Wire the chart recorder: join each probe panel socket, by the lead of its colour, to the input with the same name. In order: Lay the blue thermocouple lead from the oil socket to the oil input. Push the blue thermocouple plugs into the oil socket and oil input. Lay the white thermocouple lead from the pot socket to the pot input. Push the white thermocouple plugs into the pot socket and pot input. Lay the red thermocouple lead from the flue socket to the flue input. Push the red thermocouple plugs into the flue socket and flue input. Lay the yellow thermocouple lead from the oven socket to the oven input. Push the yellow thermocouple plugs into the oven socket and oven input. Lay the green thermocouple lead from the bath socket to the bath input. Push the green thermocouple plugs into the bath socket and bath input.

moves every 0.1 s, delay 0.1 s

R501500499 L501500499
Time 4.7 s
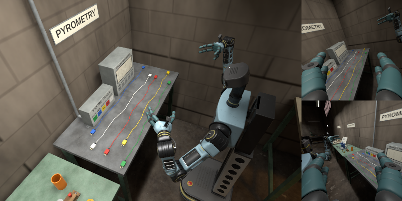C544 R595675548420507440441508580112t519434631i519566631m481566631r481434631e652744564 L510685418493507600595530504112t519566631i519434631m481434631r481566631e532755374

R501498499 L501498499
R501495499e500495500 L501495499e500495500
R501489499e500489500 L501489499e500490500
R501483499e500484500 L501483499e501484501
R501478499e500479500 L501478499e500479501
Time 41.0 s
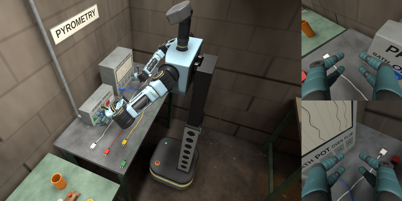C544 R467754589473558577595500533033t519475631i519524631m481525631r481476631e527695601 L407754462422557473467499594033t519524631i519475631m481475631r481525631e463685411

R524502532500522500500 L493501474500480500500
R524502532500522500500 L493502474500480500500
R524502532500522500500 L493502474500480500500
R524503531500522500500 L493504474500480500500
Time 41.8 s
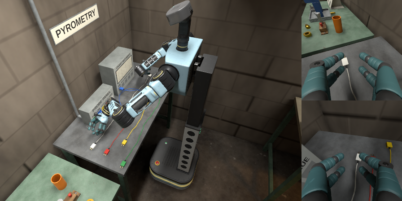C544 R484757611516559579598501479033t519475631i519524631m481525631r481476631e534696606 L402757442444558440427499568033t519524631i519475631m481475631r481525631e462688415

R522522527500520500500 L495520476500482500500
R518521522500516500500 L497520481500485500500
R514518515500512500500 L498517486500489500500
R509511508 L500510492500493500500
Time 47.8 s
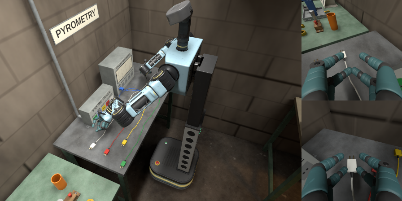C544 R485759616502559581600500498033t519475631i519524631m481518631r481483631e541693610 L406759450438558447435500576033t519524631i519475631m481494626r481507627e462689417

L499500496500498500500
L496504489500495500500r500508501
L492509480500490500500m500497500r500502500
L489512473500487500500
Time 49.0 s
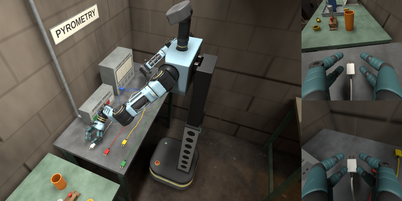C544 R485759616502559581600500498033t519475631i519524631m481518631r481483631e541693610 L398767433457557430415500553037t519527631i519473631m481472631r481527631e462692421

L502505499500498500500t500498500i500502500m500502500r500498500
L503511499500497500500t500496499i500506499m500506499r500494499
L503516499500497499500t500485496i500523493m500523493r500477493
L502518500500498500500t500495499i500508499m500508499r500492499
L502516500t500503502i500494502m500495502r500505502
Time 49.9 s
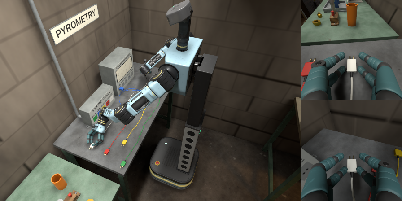C544 R485759616502559581600500498033t519475631i519524631m481518631r481483631e541693610 L399775433460557428413500549031t519524631i519477631m481477631r481523631e462697427

hold
hold
Lm500514500r500485499
Lm500524491r500476491
Lm500524491r500476491
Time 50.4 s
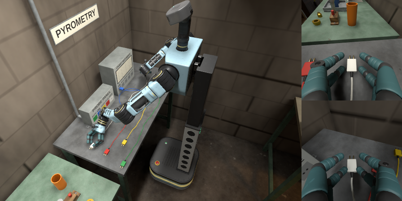C544 R485759616502559581600500498033t519475631i519524631m481518631r481483631e541693610 L399775433460557428413500549033t519525631i519476631m481478631r481522631e462697427

Lm500523490r500477490
Lm500523490r500477490
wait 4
R497499495500495500500 L502490502500504500500
R494498489500489500500 L503480504500507500500
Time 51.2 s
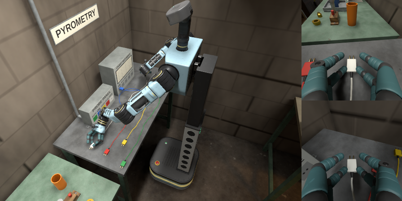C544 R485759616501559581600500498033t519475631i519524631m481518631r481483631e541693610 L399775433460557429413500549033t519525631i519476631m481482631r481517631e462697427

R490497484500484500500 L505468509500513500500
R489496483500483500500 L507462516500517500500
R488496482500482500500 L513465528500520500500
R488497482500481501500 L517472540500521500500
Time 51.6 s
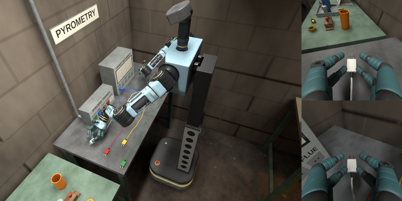C544 R481758611487559580599500516033t519475631i519524631m481518631r481483631e541692611 L400765437449558436422500563033t519525631i519475631m481482631r481517631e462691419

R488498482500481501500 L522483550499522501500
R488497483500481500500 L524490556499522501500
R488497483500482500500 L526494558500522500500
R488497483500482500500 L526495559500522500500
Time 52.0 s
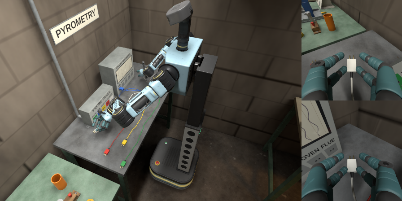C544 R475757604469558575592500538033t519475631i519524631m481518631r481483631e541691611 L407759455434557452441500581033t519525631i519475631m481482631r481517631e462689417

R488497482500482500500 L526496558500522500500
R488496482500481500500 L526496559500522500500
R488496482500481501500 L526495558500522500500
R488497482500481501500 L525495558500522500500
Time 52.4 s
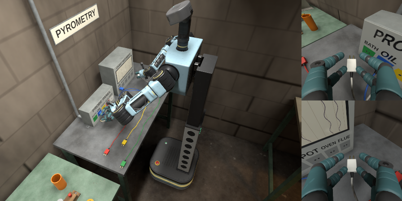C544 R470756598453558566581500558033t519475631i519524631m481518631r481483631e541690612 L416757476423557471465501594033t519525631i519475631m481482631r481517631e461692422

R488497482500482500500 L525495558500522500500
R487497482500482500500 L525496558500522500500e494504527
R487497482500482500500 L526496558501522500500
R487498482500481500500 L525495558501522500500
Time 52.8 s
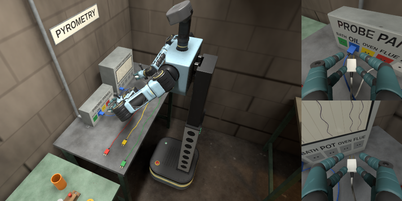C544 R465756591439558554567500575033t519475631i519524631m481518631r481483631e542688614 L424756498418557492491501600033t519525631i519475631m481482631r481517631e460695431

R485500483500481500500 L525496557500522500500
R483503485500482501500 L522498555500522500500
R480510490500484501500 L512507548500522500500
R478515494500488500500 L501515538501521499500e493491518
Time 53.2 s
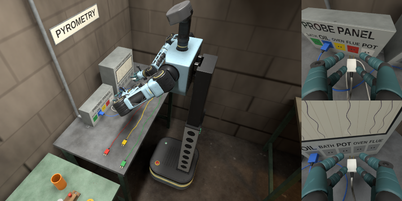C544 R460756585429558540548500587033t519475631i519524631m481518631r481483631e541686614 L432755518419557514518501598033t519525631i519475631m481482631r481517631e458696441

R481517499500492500500 L492519525501518499500e493489511
R486514501 L488518513501514499500e494491505
R493509501 L491513504
L495506500500504500500
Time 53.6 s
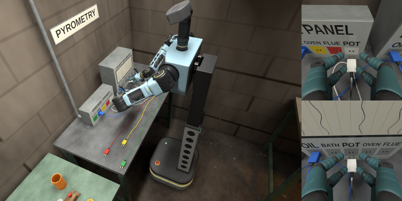C544 R453762585425558533540500592033t519475631i519524631m481518631r481483631e538687613 L429761528424557530537501593033t519525631i519475631m481482631r481517631e457693446

hold
hold
hold
hold
hold
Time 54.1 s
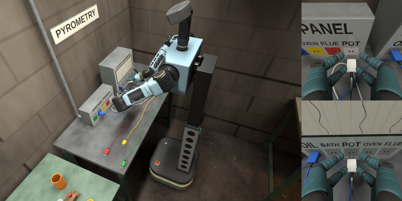C544 R453763585425558533540500592033t519475631i519524631m481518631r481483631e538688612 L429762528424557532539501592033t519525631i519475631m481482631r481517631e456693446

hold
L501500498
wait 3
R497499501 L495499501
R494499502500501500500 L491499503501499499500
R493499502 L490498503
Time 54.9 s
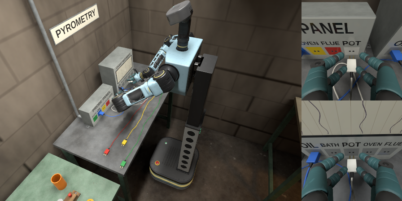C544 R452763585425558533540500592033t519475631i519524631m481518631r481483631e538688612 L428763528424557532539501592033t519525631i519475631m481482631r481517631e456693445

R494499502 L493499503e497494506
R495499502 L494499502500500500500e496492508
R495499502 L495499502e496492509
R495499502 L495499502
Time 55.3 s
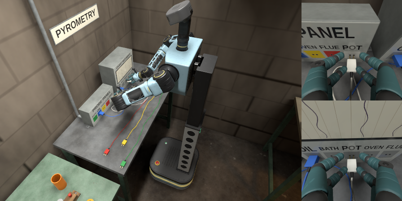C544 R450762586426558533541500591033t519475631i519524631m481518631r481483631e536688612 L425762529425558531538500592033t519525631i519475631m481482631r481517631e455691447

R495499502 L494499502
R494499502 L493500502
R493500503 L493500502
L493500502
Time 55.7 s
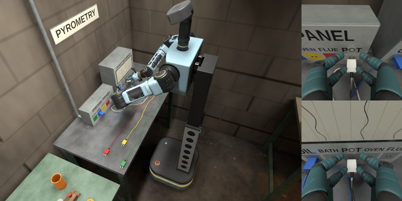C544 R448762587426558533541500591033t519475631i519524631m481518631r481483631e536688611 L424762530425558531539500592033t519525631i519475631m481482631r481517631e455690449

R495501502500500500500
hold
hold
hold
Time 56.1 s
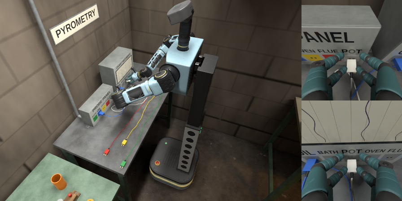C544 R447762587426558533541500591033t519475631i519524631m481518631r481483631e535688611 L423762530425558531539500592033t519525631i519475631m481482631r481517631e455690449

R498500501m500488496r500512496 L498501500m500512496r500488496
R499500500m500501500r500499500 Lm500501500r500501500
R500501500t500498500i500502500m500502500r500498500 L499501500t500502500i500498500m500498500r500502500
R502501499t500496500i500504500m500504500r500496500 L501501499t500504500i500496500m500496500r500504500
R506502497t500498500i500503500 L506501497t500503500i500497500
R510502496500499500500 L510502495
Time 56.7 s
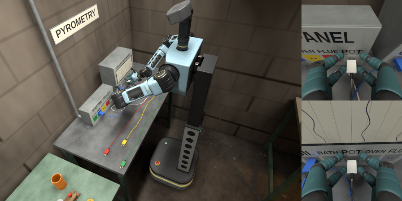C544 R447763587426558533541500591036t519474631i519526631m481521631r481480631e535688611 L423762530425558531538500592035t519526631i519475631m481480631r481520631e455690449

R513502495m500505500r500494500 L513502493500501500500m500495500r500505500
R513502495500498500500 L514503493m500495500r500505500
R509502496 L509502495501501500500
Rm500502500
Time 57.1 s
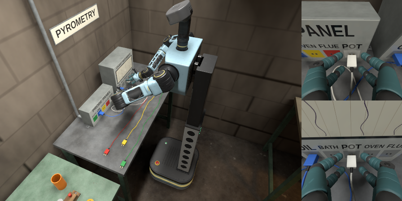C544 R451763586425558532540500592038t519473631i519527631m481525631r481475631e537688612 L426763529425558532539500592039t519528631i519473631m481475631r481525631e455691447

L501500499
R501500499 Lr500501500
hold
hold
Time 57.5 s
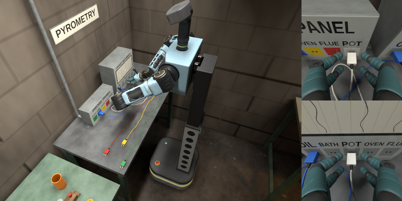C544 R452764585425558532539500592038t519473631i519527631m481527631r481473631e538688612 L427764528425558533540499592039t519528631i519473631m481473631r481527631e455691447

hold
R501499499
L501499499
R501499499
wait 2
Lt500493500i500506500m500514500r500486501
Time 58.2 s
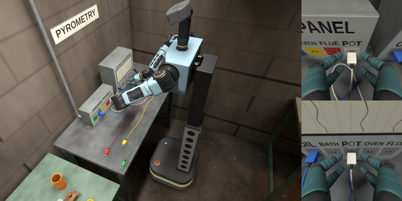C544 R452764585425558532539500592038t519473631i519527631m481527631r481473631e538688612 L427764528425558533540499592039t519528631i519473631m481473631r481527631e455691447

hold
Lm500515500r500485500
Lm500512499r500488498
hold
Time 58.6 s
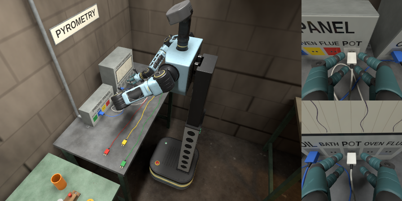C544 R452764585425558532539500592038t519473631i519527631m481527631r481473631e538688612 L427764528425558533540499592027t519521631i519478631m481487631r481513632e455691447

Lr500495499
Lm500505498r500492498
Lm500508497r500489496
Lm500511495r500486494
Lm500513494r500484493
Lm500516492r500483491
Lm500518491r500481490
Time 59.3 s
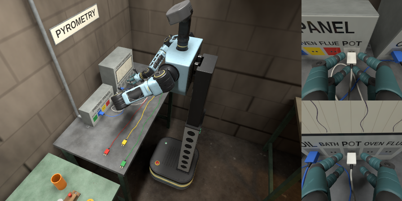C544 R452764585425558532539500592038t519473631i519527631m481527631r481473631e538688612 L427764528425558533540499592026t519521631i519478631m481491631r481508631e455691447

hold
Rt500506500i500494500m500493500r500509500
Rm500485500r500515500
Rm500485500r500515500
Rm500485499r500514499
hold
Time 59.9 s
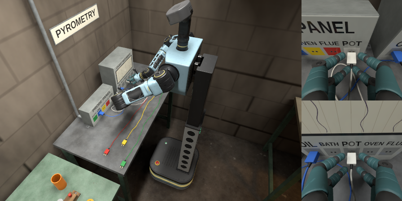C544 R452764585425558532539500592028t519478631i519522631m481516631r481485631e538688612 L427764528425558533540499592026t519521631i519478631m481491631r481508631e455691447

hold
Rm500494498r500506498
Rm500491497r500509497
Rm500488495r500511495
Rm500486494r500514494
Rm500484492r500516492
Rm500482491r500518491
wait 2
R496499501 L497499501
R492499503 L492499503
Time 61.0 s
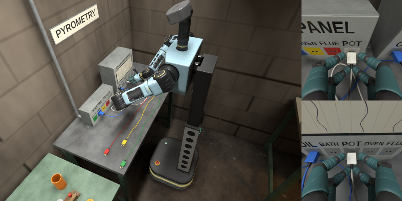C544 R452764585425558532539500592026t519479631i519521631m481509631r481491631e538688612 L427764528425558533540499592026t519521631i519478631m481491631r481508631e455691447

R488499505 L488499505
R484500507 L484500507m500504499r500498499
R481501508 L481501508m500506498r500496498
R479501509m500495498r500504498 L478501508500500501500m500508497r500494497
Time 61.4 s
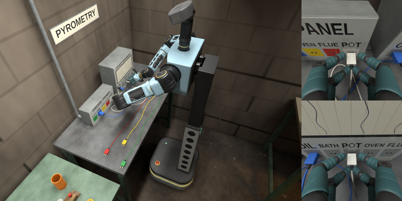C544 R450764586425559531539500592026t519479631i519521631m481509631r481491631e536688611 L426763529426558533540499592026t519521631i519478631m481491630r481509631e455691448

R480501508m500493497r500506498 L477501509m500510497r500491496
R479501509m500490497r500508497 L478500509m500512497r500488495
R479501510m500487496r500510497 Lm500514497r500486495
R480501509m500485496r500512497
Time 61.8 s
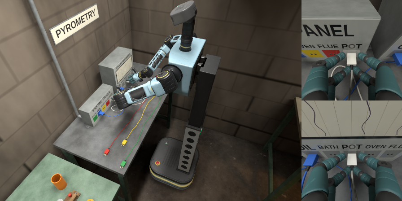C544 R450764586426560531539500592026t519479631i519521631m481510630r481491630e535688611 L425764529426559532540500592026t519521631i519478631m481492630r481509630e455690449

R485500507m500486497r500514496 L484500507
R491500504 L490500505
R496500502 L495500502
R500500500 L500500500
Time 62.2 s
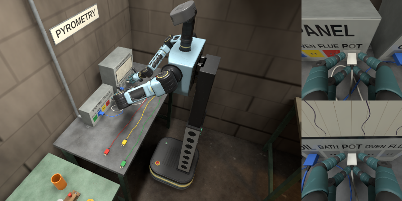C544 R450764586426560531539500592026t519479631i519521631m481509632r481492631e535688611 L425763529426559532540500592026t519521631i519478631m481492631r481510631e455690449

R502500499m500495497r500504497 L502500499m500502498r500495498
R504500498m500492495r500506495 L504500499m500503497r500492497
Rm500490493r500508494 Lm500504495r500489495
Rm500487492r500510493 L503499498m500507494r500486493
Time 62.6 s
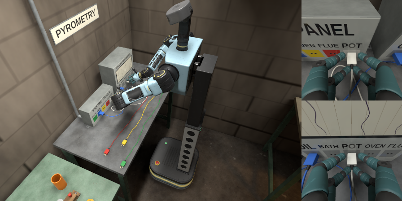C544 R450764586426559531539500592026t519479631i519521631m481509631r481491630e537688612 L426764529425558532540500592026t519521631i519478631m481491631r481509631e455691448

Rm500485492r500513493 Lm500510494r500485492
Rm500483492r500516493 Lm500514494r500484492
hold
Rt500497500i500503500m500514501r500487501 Lt500503500i500497500m500488502r500515501
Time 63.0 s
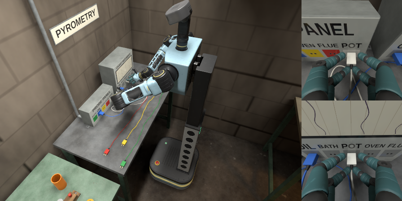C544 R450764586425558532539500592026t519479631i519521631m481509630r481491630e537688612 L426764529425557533540500592026t519521631i519478631m481490630r481508631e455691447

R504499498m500520501r500480501 L504498498t500504500m500481501r500521500
R505497498m500522500r500478501 L505497498m500479501r500522499
R505491498500503500500m500510500r500490500 L505490498500497500500m500491500r500509500
R506484498500506500500m500501500r500499500 L506483496500494500500m500499500r500501500
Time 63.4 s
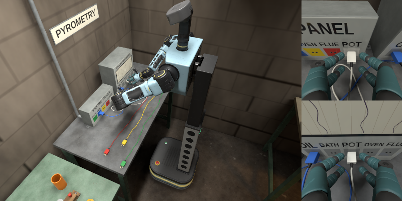C544 R452763585425558532539500592032t519476631i519524631m481527631r481473631e538688612 L427763528425557533540500592032t519524631i519476631m481473631r481527631e455691447

R511476498500511500500m500497500r500504500 L508474489500488499500m500503500r500497500
R518472500500516500500m500497500 L510471479500484499500
R523477503500519500500 L507477466500480500500r500498500
R526485508500521500500 L502488454500478500500
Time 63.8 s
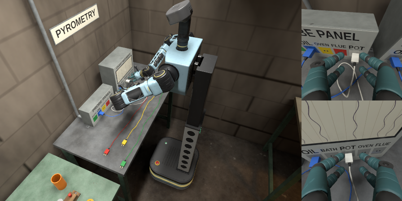C544 R456755586430559542552501586032t519476631i519524631m481525631r481475631e538687613 L430755524422558522526499597033t519525631i519476631m481475631r481525631e454689446

R527495513500522500500 L498498447500476500500
R527500516500523499500 L495502443500476500500
R527503516500523499500 L495504442500476500500
R527503516500523500500 L495504442500476500500
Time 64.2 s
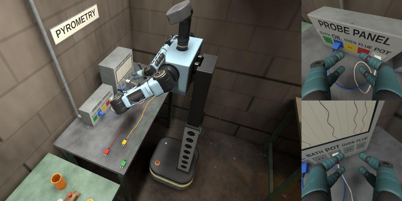C544 R465753591444559558572501569032t519476631i519524631m481525631r481476631e540688613 L429753505419559500499499600033t519525631i519476631m481475631r481524631e455690439

R527503517501523500500 L496504442499476500500
R528503517501523500500 L496503442499476500500
R527503517500522500500 L496503443499476500500
R528504516500522500500 L496504443500476500500
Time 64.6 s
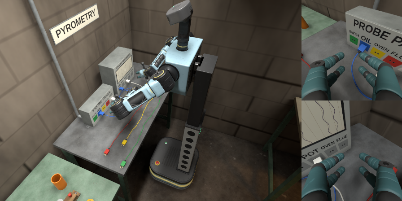C544 R475755597462559571588501547032t519476631i519524631m481525631r481476631e541691612 L427755485423559477471499596033t519525631i519476631m481475631r481524631e457690430

R527503517500522500500 L496504443500477500500
R527503517500523499500 L496504442500477500500
R527503517500523499500 L495503443500477499500
R527503517500522499500 L496503443499477499500
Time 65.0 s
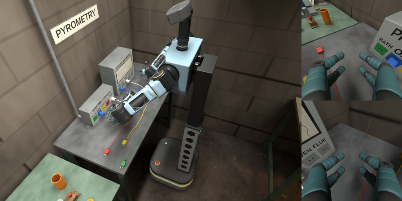C544 R485756603482560578598501522032t519476631i519524631m481525631r481476631e543693611 L426756464432560457446499584033t519525631i519476631m481475631r481524631e460689421

R527504517500522500500 L495503444499477500500
R527505516500522500500 L496504444499477500500
R527508516500522500500 L496507445500477500500
R527510516500522500500 L497511446500477500500
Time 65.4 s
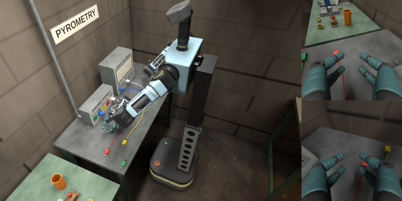C544 R494758610504560580600500495032t519476631i519524631m481525631r481476631e545694611 L425758444447560440425499566033t519525631i519476631m481475631r481524631e463687413

R528515516500522500500 L498516449500478499500
R527518515500521499500 L498519453500480499500
R523519512500518499500 L499518463500484500500
R517517509500514500500 L500515473500488500500
